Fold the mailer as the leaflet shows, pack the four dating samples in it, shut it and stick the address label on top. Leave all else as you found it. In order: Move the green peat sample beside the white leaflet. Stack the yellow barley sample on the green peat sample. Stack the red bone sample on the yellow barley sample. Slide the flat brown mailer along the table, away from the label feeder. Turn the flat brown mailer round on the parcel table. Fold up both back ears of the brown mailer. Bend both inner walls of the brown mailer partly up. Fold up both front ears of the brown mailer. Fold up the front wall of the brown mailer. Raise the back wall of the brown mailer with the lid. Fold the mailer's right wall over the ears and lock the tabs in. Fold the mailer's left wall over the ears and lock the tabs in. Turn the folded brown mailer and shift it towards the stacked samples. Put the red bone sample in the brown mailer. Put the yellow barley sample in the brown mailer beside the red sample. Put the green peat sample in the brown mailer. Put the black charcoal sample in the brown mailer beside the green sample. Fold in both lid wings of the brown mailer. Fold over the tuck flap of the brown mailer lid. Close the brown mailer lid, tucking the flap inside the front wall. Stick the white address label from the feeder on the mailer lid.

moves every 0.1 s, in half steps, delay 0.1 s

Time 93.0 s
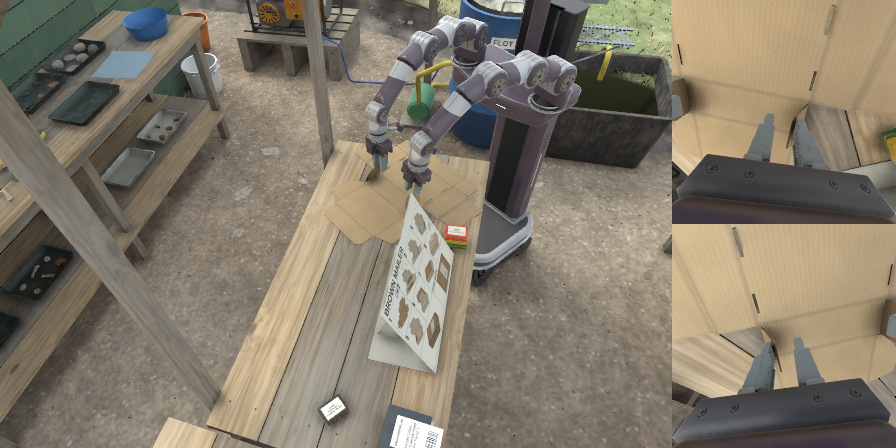C550 R518805573504599490560489421029e557716624 L543806541491599507560511421029e600713566

R534540459483500489500 L465538538516500513500
R529550464483500489500 L468550537516500513500
R522550476487500491500 L480552528512500511500
R514544487490500492500 L490544518508500507500
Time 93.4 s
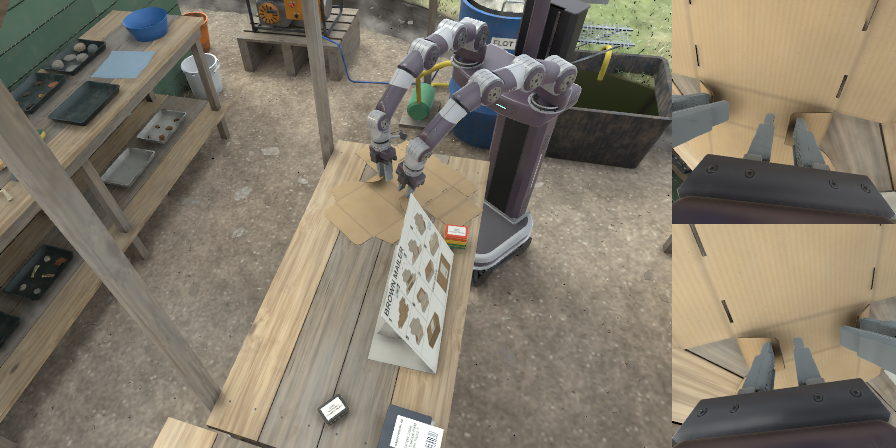C550 R523813565511597481559478422029e557722621 L536813547484597516559522423029e598721566

R506512497498500499500 L501512507500500500500
R500466504509500509500 L505466498491500495500
R487436520514500512500 L515436481487500491500
R471418541512500511500 L533418461485500490500
